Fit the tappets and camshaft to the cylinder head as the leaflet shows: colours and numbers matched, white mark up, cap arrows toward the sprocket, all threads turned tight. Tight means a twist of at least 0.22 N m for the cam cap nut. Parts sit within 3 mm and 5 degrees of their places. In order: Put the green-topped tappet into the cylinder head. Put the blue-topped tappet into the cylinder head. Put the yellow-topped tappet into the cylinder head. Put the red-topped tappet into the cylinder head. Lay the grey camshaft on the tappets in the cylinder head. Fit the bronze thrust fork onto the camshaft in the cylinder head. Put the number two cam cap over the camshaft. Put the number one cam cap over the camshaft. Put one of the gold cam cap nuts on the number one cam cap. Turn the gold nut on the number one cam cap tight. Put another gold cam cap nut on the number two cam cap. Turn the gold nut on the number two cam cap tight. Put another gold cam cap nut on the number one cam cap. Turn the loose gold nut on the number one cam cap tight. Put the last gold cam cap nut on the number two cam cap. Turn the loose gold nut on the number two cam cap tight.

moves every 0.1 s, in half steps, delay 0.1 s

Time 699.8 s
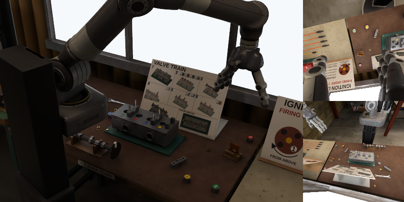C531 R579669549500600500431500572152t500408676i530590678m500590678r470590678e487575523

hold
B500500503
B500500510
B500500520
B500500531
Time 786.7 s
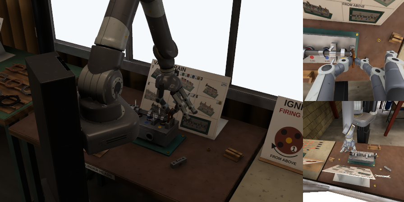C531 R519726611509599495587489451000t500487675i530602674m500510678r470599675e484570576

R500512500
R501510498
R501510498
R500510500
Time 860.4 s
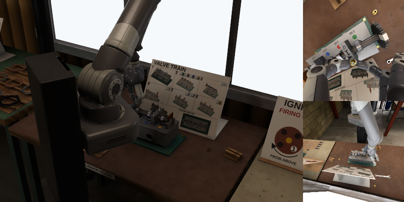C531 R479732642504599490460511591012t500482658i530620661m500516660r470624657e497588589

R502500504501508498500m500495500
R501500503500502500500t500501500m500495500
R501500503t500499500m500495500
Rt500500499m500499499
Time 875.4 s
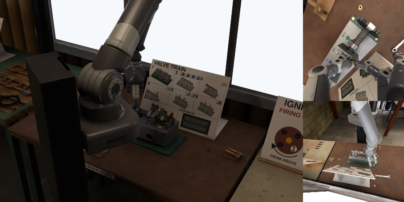C531 R479732643500599489495511599006t500483658i530615665m500512660r470615665e497588589

R500502500500504500500t500513492i500497502m500481488r500499501
R500502500500506500500t500514492i500495503m500480488r500494504
hold
R500502500500504500500t500515491m500479486r500499501
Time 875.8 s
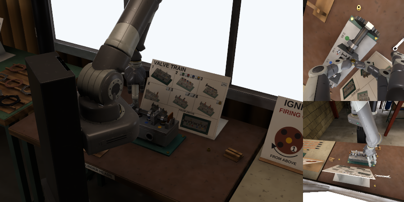C531 R479732643500599489499511599006t500484658i530608670m500512660r470607671e497588589

R500502500500506500500i500496502m500478486
R500502500500506500500
R500502500500504500500t500516490i500497502m500476485r500504497
R500502500500504500500
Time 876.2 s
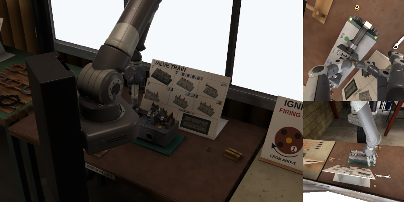C531 R479732643500599489502511599005t500484658i530604671m500512660r470611668e497588589

R500502500500504500500t500516489i500498501m500475483r500500499
R500502500500504500500
R500502500500506500500t500517488i500497501m500474482
R500502500500506500500
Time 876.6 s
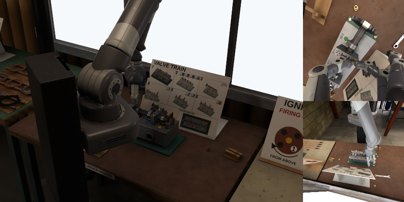C531 R479732643499599489505511599005t500484658i530602673m500512660r470607671e497588589

R500502500500504500500t500518488i500498501m500473481r500504497
R500502500500504500500
R500502500500506500500t500519487i500498501m500472480
R500502500500506500500
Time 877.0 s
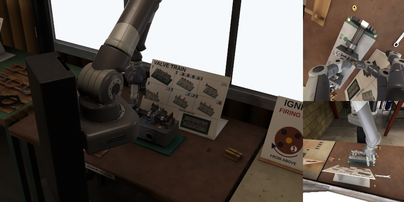C531 R479732643499599489510511599005t500484658i530599674m500512660r470605672e497588589

R500502500500504500500t500520486i500498501m500471478r500504497
R500502500501504498500
R500502500501506498500i500498501m500470477r500504497
R500502500500506500500
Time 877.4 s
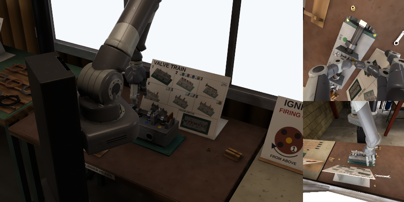C531 R479732643499599489513511599005t500484658i530598675m500512660r470603673e497587589

Rt500521485i500497501m500469477r500505497
R500502500500504500500
R500502500500506500500
R500502500500506500500
